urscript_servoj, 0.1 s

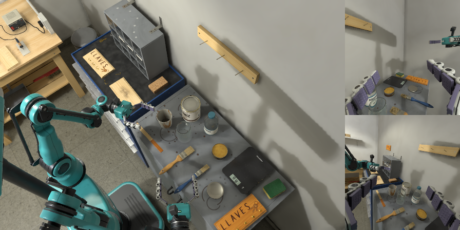R joints 54 3 121 86 110 91, 406 -287 420, 55 83 -7, 83 -56 -5, 116. L joints 15 18 154 98 79 102, 486 44 332, 44 -89 13, -89 -40 23, 113. Torso joints 170. Camera 272 -596 1509, 23 43 -87, 79 -61 -9
servoj([0.9419, 0.0507, 2.1194, 1.4958, 1.9247, 1.5907]) # right
rq_move(0) # right
servoj([0.2651, 0.3209, 2.6868, 1.7077, 1.3811, 1.7745]) # left
rq_move(7) # left
set_torso([0.170])

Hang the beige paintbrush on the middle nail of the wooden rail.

servoj([0.9411, 0.0530, 2.1215, 1.4965, 1.9242, 1.5914]) # right
servoj([-0.0030, 0.2944, 2.7241, 1.9269, 0.8287, 1.5604]) # left
rq_move(31) # left
